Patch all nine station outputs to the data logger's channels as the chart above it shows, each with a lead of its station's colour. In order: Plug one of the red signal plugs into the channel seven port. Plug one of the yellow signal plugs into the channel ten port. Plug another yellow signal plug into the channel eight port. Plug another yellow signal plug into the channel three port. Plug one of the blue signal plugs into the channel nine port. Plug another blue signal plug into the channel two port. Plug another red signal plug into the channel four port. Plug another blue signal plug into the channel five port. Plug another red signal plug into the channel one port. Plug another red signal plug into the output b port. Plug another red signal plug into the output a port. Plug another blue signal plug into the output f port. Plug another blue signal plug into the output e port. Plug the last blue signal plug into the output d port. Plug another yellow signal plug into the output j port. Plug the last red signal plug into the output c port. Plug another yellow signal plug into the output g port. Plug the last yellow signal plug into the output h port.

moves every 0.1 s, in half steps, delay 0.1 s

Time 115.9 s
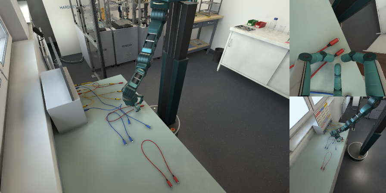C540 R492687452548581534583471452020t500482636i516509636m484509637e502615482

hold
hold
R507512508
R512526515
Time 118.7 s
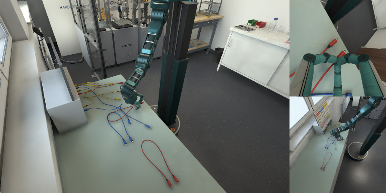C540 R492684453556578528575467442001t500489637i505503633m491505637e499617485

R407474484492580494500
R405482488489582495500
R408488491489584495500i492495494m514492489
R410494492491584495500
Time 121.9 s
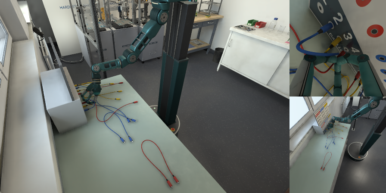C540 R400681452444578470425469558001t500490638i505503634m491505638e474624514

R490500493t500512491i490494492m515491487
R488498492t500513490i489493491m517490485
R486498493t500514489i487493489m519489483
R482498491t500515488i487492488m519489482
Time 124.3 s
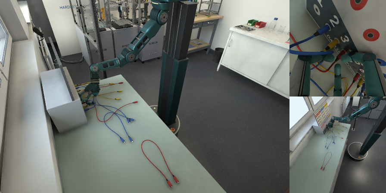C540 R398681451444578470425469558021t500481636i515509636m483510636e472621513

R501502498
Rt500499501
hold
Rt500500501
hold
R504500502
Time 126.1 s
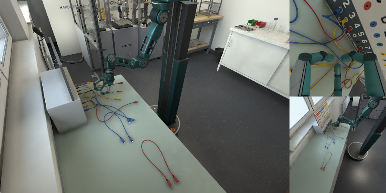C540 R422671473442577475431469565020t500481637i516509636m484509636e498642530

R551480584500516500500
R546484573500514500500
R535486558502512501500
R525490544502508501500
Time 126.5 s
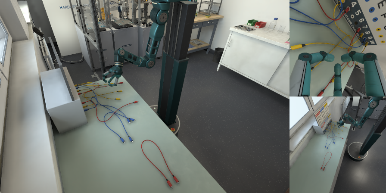C540 R433667491439577481438468572020t500481637i516509636m484509636e511647539

R517494529500506500500
R510496516
hold
R500500500
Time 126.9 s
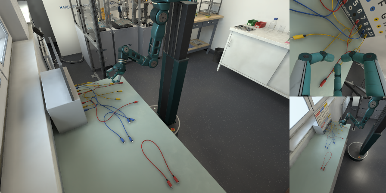C540 R438665498438577484442468575020t500481637i516509636m484509636e516648542

hold
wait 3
R497498501
hold
hold
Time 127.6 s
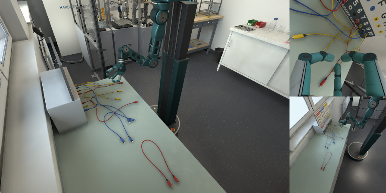C540 R438665498438577484442468575020t500481637i516509636m484509636e516648542

hold
R501500498 B500500501
B500500506
B500500513
B500500521
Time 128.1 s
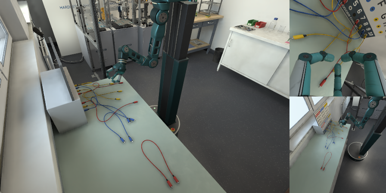C540 R438665498438577484442468575020t500481637i516509636m484509636e516648542

B500500527
B500500534
B500500540
R503500499 B500500546
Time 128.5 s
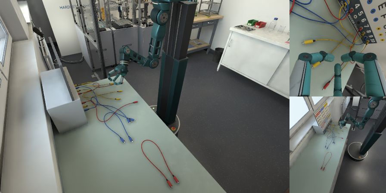C540 R443665489439577479436468570020t500481637i516509636m484509636e517648540

B500500551
B500500557
B500500562
B500500567
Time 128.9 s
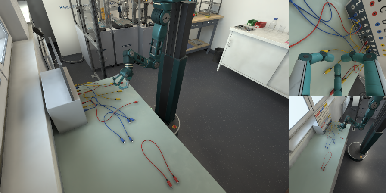C540 R455665475443577470426468559020t500481637i516509636m484509636e520648536

B500500570
B500500573
R502500499 B500500576
B500500580
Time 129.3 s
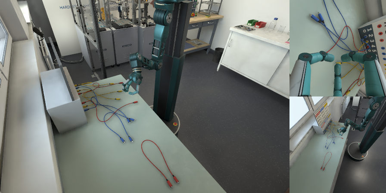C540 R474665458451577459415468542020t500481637i516509636m484509636e525648532

B500500582
B500500582
B500500583
B500500584
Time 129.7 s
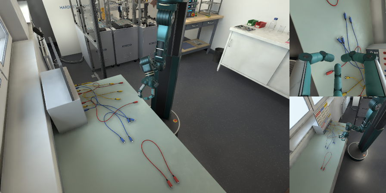C540 R500665443463577448407468520020t500481637i516509636m484509636e532648528

B500500583
B500500582
B500500581
B500500579
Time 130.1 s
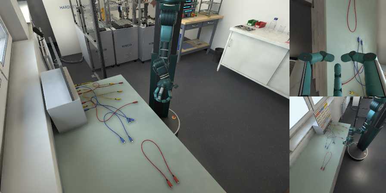C540 R530665436477577440405468496020t500481637i516509636m484509636e539648526

B500500576
B500500572
B500500568
B500500564
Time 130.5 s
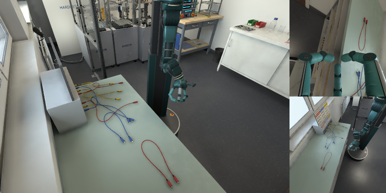C540 R558665437491577436409468474020t500481637i516509636m484509636e546648526

B500500559
R498500500 B500500554
B500500548
B500500543
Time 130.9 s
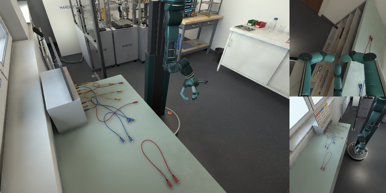C540 R580665441503577436415468457020t500481637i516509636m484509636e551648527

B500500536
B500500530
B500500523
R498498499 B500500516
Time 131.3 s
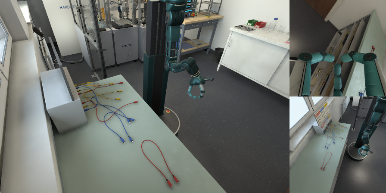C540 R593665446511577437421468448020t500481637i516509636m484509636e555648528

B500500510
B501500504
B508500500
B519500499
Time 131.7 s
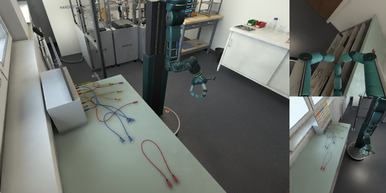C540 R596665448513577437423468445020t500481637i516509636m484509636e556648528

R502504495 B531500500
B542500500
B551500500
B557500500
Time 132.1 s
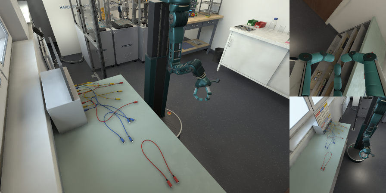C540 R602664437513576437423468445020t500481637i516509636m484509636e561648517

B562500500
B564500501
B563500501
B560500501
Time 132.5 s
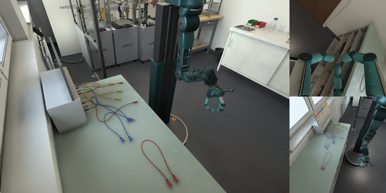C540 R614665413513577437423468445020t500481637i516509636m484509636e573648493

B555500500
B548500500
B538500500
B527500500
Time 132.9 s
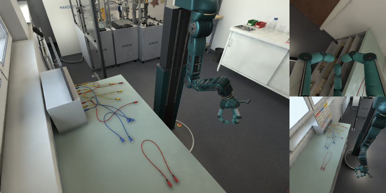C540 R625665390513577437423468445020t500481637i516509636m484509636e584648471

B516500500
hold
B500500495
B499500488
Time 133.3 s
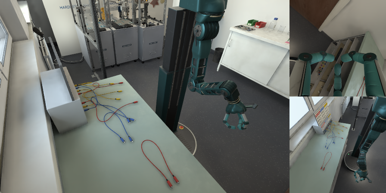C540 R629665383513577437423468445020t500481637i516509636m484509636e588648464

B499500480
B500500474
R499500497 B500500467
B500500460
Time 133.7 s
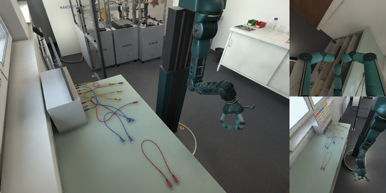C540 R623665381510577436420468449020t500481637i516509636m484509636e586648463

R497500501 B500500454
B500500449
R498500499 B500500444
B500500439
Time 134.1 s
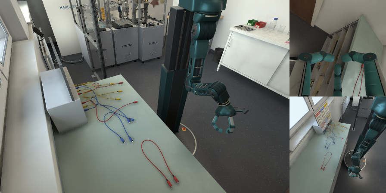C540 R607665376501577436414468460020t500481637i516509636m484509636e582648462

B500500434
B500500430
B500500426
B500500424
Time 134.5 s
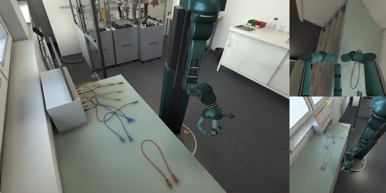C540 R583665371488577437408468479020t500481637i516509636m484509636e576648461

B500500421
B500500419
B500500418
B500500417
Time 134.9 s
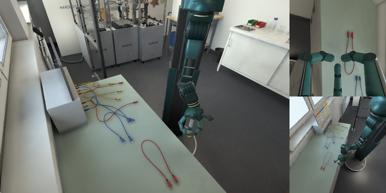C540 R554665373473577442405468501020t500481637i516509636m484509636e569648462

B500500417
B500500417
B500500418
B500500420
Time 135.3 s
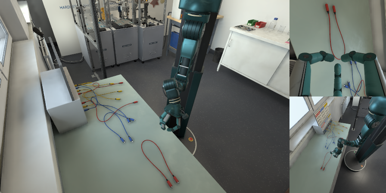C540 R524665382459577450409468525020t500481637i516509636m484509636e561648465

B500500423
B500500425
B500500428
B500500433
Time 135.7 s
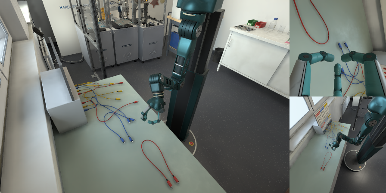C540 R500665398449577461417468546020t500481637i516509636m484509636e555648469

B500500437
B500500442
B500500447
B500500453
